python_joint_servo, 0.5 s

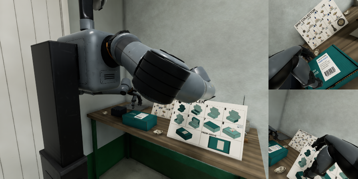R joints -51 57 26 123 -60 29 134, 399 -331 335, 33 40 -85, 89 17 43, 76, tips 17 0 124, 28 93 125, 6 93 125, -13 40 66. L joints 21 36 -55 113 2 -76 68, 522 78 175, 3 -1 -100, -100 -2 -3, 72, tips 17 -3 123, 28 -91 124, 6 -91 124, -13 -40 66. Torso joints 856. Base. Camera -345 -585 501, 77 61 -18, 62 -78 -1
right.servo_j([-0.897, 0.999, 0.460, 2.155, -1.054, 0.505, 2.347])
right.gripper.move(0.076)
right.move_thumb(0.017, 0.000, 0.124)
right.move_index(0.028, 0.093, 0.125)
right.move_middle(0.006, 0.093, 0.125)
right.move_ring(-0.013, 0.040, 0.066)
left.servo_j([0.375, 0.635, -0.958, 1.971, 0.042, -1.329, 1.195])
left.gripper.move(0.072)
left.move_thumb(0.017, -0.003, 0.123)
left.move_index(0.028, -0.091, 0.124)
left.move_middle(0.006, -0.091, 0.124)
left.move_ring(-0.013, -0.040, 0.066)
torso.move(0.856)
base.move(0.000, 0.000, 0.000)

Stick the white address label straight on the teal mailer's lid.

right.servo_j([-0.900, 0.997, 0.459, 2.157, -1.056, 0.503, 2.346])
right.move_thumb(0.017, 0.001, 0.123)
left.servo_j([0.324, 0.707, -0.912, 2.151, 0.068, -1.429, 1.174])
left.gripper.move(0.088)
left.move_thumb(0.017, 0.006, 0.123)
left.move_index(0.029, -0.099, 0.124)
left.move_middle(0.006, -0.100, 0.125)
torso.move(0.857)
